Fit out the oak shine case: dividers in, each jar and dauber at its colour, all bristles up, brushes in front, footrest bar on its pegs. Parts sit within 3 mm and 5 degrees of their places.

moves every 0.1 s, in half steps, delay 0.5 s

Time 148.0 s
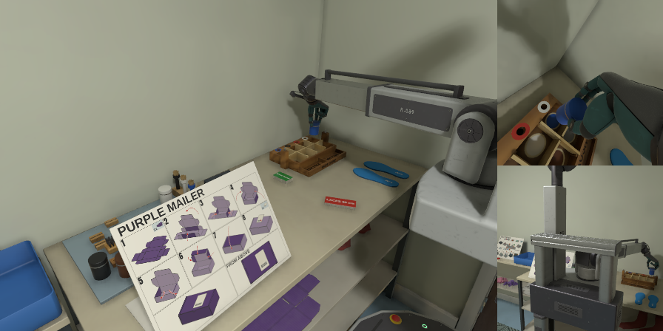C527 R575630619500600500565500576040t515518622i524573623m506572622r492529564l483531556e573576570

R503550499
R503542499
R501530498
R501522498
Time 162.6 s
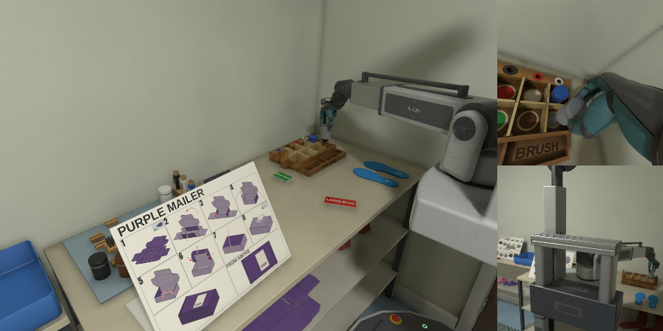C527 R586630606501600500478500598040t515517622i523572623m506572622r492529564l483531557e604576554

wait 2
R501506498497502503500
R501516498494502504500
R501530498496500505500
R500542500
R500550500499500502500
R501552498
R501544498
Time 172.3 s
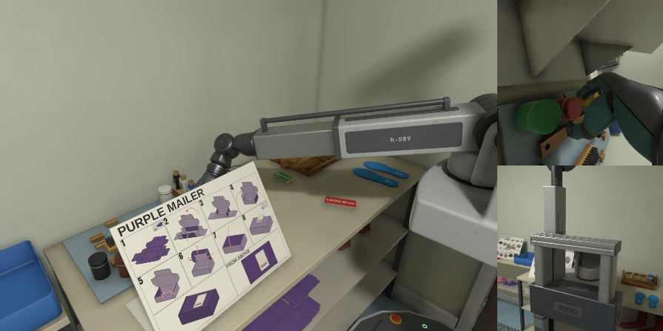C527 R457645455460591508482500402056t515511622i524583623m506583623r492531578l482532570e504592470

Rt500503500i500497500m500497500
Rt500507500i500494500m500493500
Rt500510500i500491500m500490500
Rt500510500i500490500m500490500
Ri500495500m500496500
Rt501499499i499498499m500500499r500500499
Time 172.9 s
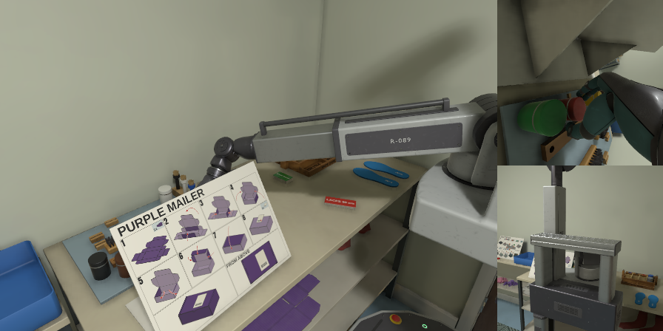C527 R457647455461592507482500402055t515512622i524582623m506583623r492531578l482532570e504594470

Rt502506498i499496499m500497499r500499496l501500498
Rt502512497i499493499m500494498l502499496
R503492499r500499496
R503480499t501515497i499490499m500492498r500499496l502500496
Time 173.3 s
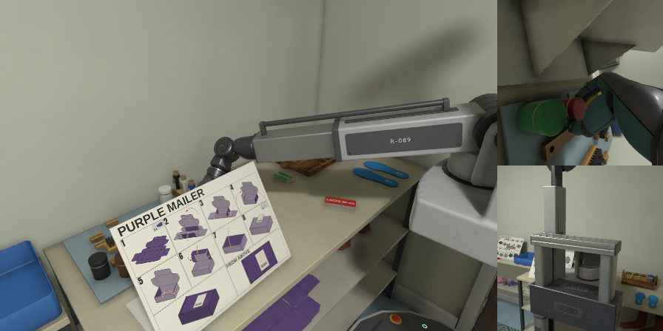C527 R457647455461592507482500402042t514518623i524575623m506574623r492531578l482532570e504594470

R500464504r500499496l502500496
R495448513r500499496l501499496
R498432525499504502500m500493499r500499496l501499496
R509422542499512502500r500499496l500499496
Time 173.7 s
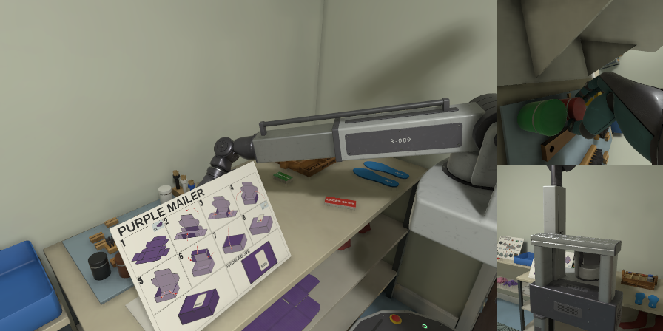C527 R457647455461592507482500402041t515518622i524575623m506574622r492531575l482531567e504594470

R523420555500520500500r500499496
R537424558500528500500r500499496l500500498
R543434559502532501500r500500496
R546444562502536501500
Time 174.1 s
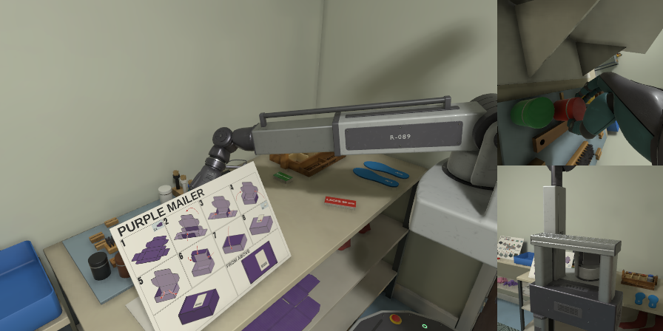C527 R456638457460592507481500402040t515518622i524574623m506573622r492529571l483530562e503588471

R550454568501538498500r500500497l501501499
R554464574501536498500
R558472580500534500500
R561480583502532501500
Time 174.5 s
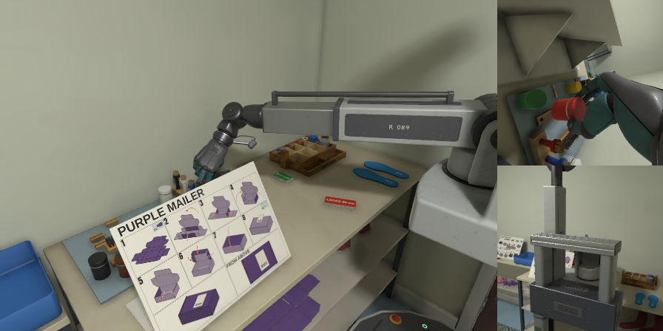C527 R461621470462591514465499406040t515518622i524574623m506573623r492528567l483530558e511573478

R563488584502530501500
R563492584500528500500
R564496587501528498500
R562500586503530499500
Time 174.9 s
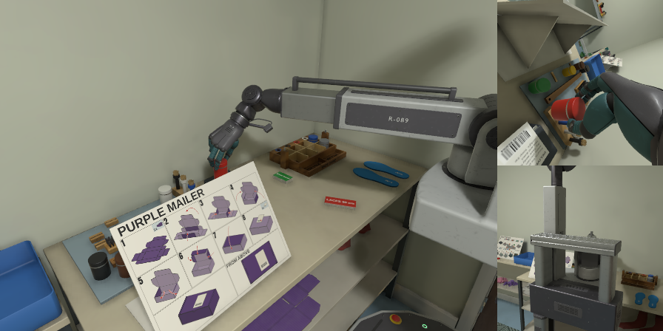C527 R473611486468592524440500420040t515518622i524574623m506573623r492528565l483531557e525564483

R562502586503532499500
R562502586501532498500
R562504586500532500500
R562506586502532501500
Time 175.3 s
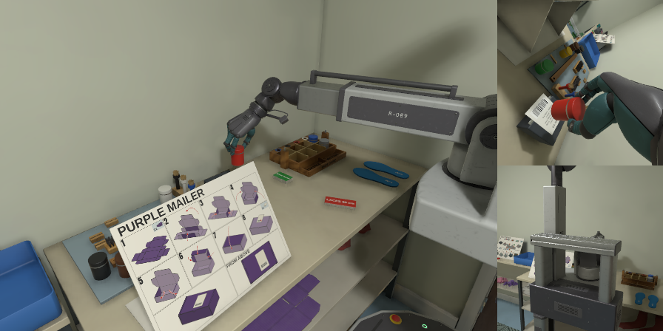C527 R486609505474592530424499435040t515518622i524574623m506573623r492528565l483531557e540561493

R562506586503532499500t500515497m500493498r499501498
R562506586501532498500
R559508587501532498500
R559508587503532499500
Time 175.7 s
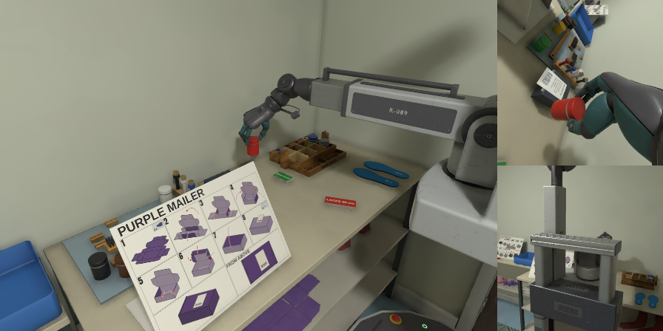C527 R500609525482592535410500456040t515518622i524574623m506573623r492528565l483531557e552561502

R560510585503532499500
R562512586503532499500
R562512586501532498500
R559512587500532500500
